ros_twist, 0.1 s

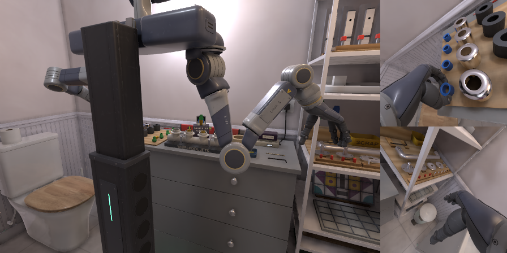R 209 -564 189, 0 1 -100, 50 -87 -1, 96, tips 15 -12 123, 21 106 124, 4 106 125, -13 107 122, -28 104 102. L 346 578 34, 0 0 -100, -88 -48 0, 31, tips 15 -21 124, 24 -67 125, 6 -68 125, -10 -40 66, -22 -39 60. Base. Camera -524 -485 388, 85 47 -24, 48 -88 -1

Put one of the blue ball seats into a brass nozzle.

right_twist: {linear: {x: 0.000, y: 0.000, z: 0.000}, angular: {x: 0.00, y: 0.00, z: 0.00}}
right_gripper: {position: 0.096}
right_thumb: {thumb_x: 0.000, thumb_y: 0.000, thumb_z: 0.000}
right_index: {index_x: 0.000, index_y: 0.000, index_z: 0.000}
right_middle: {middle_x: 0.000, middle_y: 0.000, middle_z: 0.000}
right_ring: {ring_x: 0.000, ring_y: 0.000, ring_z: 0.000}
right_little: {little_x: 0.000, little_y: 0.000, little_z: 0.000}
left_twist: {linear: {x: -0.001, y: 0.002, z: 0.052}, angular: {x: 0.00, y: 0.00, z: -0.13}}
left_gripper: {position: 0.014}
left_thumb: {thumb_x: 0.004, thumb_y: -0.026, thumb_z: -0.005}
left_index: {index_x: -0.005, index_y: 0.015, index_z: -0.001}
left_middle: {middle_x: 0.000, middle_y: 0.014, middle_z: -0.001}
left_ring: {ring_x: 0.000, ring_y: 0.000, ring_z: -0.010}
left_little: {little_x: 0.000, little_y: 0.000, little_z: -0.010}
cmd_vel: {linear: {x: 0.000, y: 0.000}, angular: {z: 0.00}}
